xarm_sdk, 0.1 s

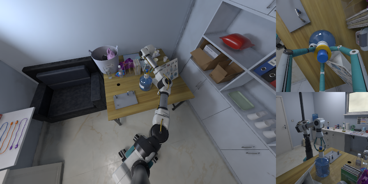R 569 -682 313, 1 0 -100, 15 -99 0, 53, tips 0 -30 198, 29 18 199, -28 18 199. Base. Head -43 57. Camera 55 -59 1125, 39 -36 -85, -68 -73 0
arm.set_servo_cartesian([569.0, -682.5, 313.2, -179.8, -0.6, 8.9])
arm.set_gripper_position(256)
arm.move_thumb(0.0, -30.5, 198.4)
arm.move_index(29.2, 17.8, 198.7)
arm.move_middle(-28.2, 18.0, 198.7)
base.move(0.0, 0.0, 0.0)
head.move(-43.0, 57.4)

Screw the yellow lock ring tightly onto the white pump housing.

arm.set_servo_cartesian([569.3, -681.7, 312.6, -179.5, -0.1, -24.6])
arm.set_gripper_position(184)
arm.move_thumb(0.0, -12.7, 194.3)
arm.move_index(-0.9, 3.1, 189.8)
arm.move_middle(0.6, 1.7, 189.0)
